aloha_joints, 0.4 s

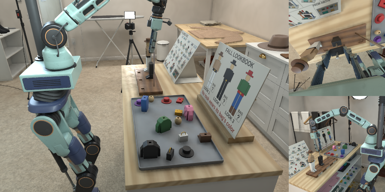R joints -15 52 32 65 -19 77 44, 516 331 227, -17 1 -99, -1 -100 -1, 52. Torso joints 418. Base. Camera 319 -1039 586, 9 89 -45, 99 -11 -2
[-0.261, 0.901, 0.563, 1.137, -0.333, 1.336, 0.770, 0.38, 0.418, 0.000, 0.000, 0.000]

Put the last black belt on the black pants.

[-0.263, 0.974, 0.541, 1.189, -0.360, 1.214, 0.779, 0.32, 0.418, 0.000, 0.000, 0.000]
